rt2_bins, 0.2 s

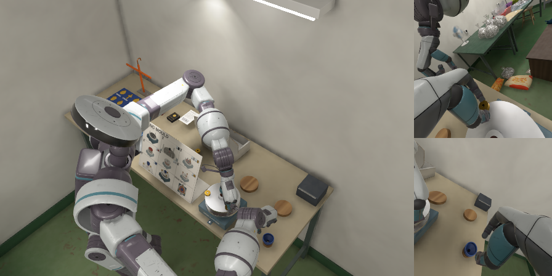R 638 -116 983, 0 0 -100, 82 57 0, 22, tips 21 29 153, 22 88 155, 9 54 93. L 495 32 941, 0 0 -100, -26 96 0, 11, tips 22 -37 153, 23 -80 155, 9 -56 78. Base. Camera 388 -939 2440, 2 69 -72, 100 -7 -4

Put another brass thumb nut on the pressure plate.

0 128 128 128 128 128 128 207 128 128 128 128 128 128 128 128 128 128 128 128 128 128 128 233 128 142 131 126 113 131 128 128 130 128 128 128
